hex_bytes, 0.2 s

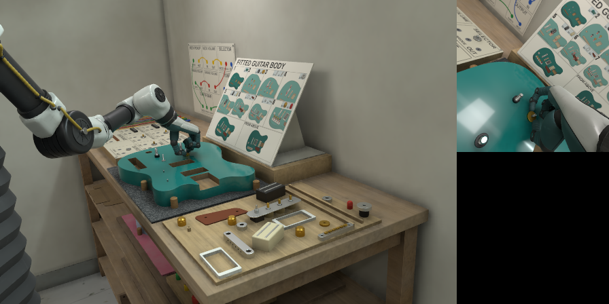R -157 380 1214, 0 100 1, 79 -1 62, 3, tips 7 34 107, 26 60 108, 7 44 72, -10 42 64, -22 41 58. Base. Camera 1272, -2 30 95, 100 7 0

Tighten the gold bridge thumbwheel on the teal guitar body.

800800800800800800FFF82B7F67F27DA80F7F8800800800800800800800800800800800800
